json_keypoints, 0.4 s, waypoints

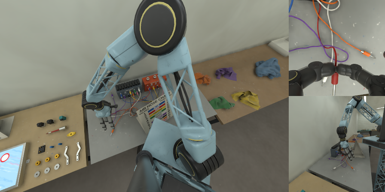R 95 565 129, 3 -4 -100, -88 -48 -1, 1, tips 0 -15 158, 30 103 172, 0 9 159, -30 106 172. Camera -1 229 866, 42 19 -89, 40 -92 0
{"arm": {"points": [90.9, 569.6, 249.1, 104.0, 569.7, 129.4, 86.1, 559.7, 129.2], "thumb": [0.0, -14.9, 158.1], "index": [30.3, 103.4, 172.1], "middle": [0.0, 8.9, 159.3], "ring": [-30.3, 105.6, 171.8]}}

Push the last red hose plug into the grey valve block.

{"arm": {"points": [176.0, 546.9, 272.5, 189.6, 531.7, 153.9, 169.6, 534.7, 152.9], "thumb": [0.0, -8.1, 154.0], "index": [30.3, 94.8, 176.5], "middle": [0.0, 0.3, 154.5], "ring": [-30.3, 103.1, 172.6]}}
